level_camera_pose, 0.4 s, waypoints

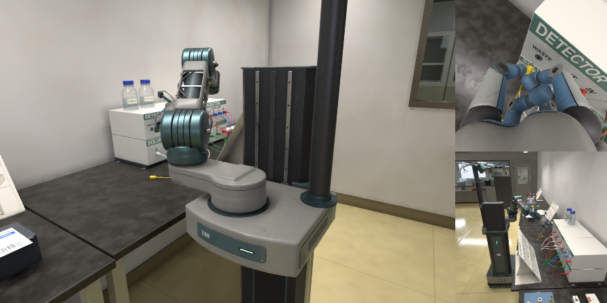R -298 263 1249, -66 72 21, 54 26 80, 0, tips 0 -25 160, 7 0 150, 0 -12 139, 23 0 98. Base. Camera 1250, -1 29 96, 100 2 0
R425566562434572521554526580000t500500500i500500500m500500500r500500500 B500500500

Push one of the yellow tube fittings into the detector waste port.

R424566563436572525559526576000t500526488i485500489m500506505
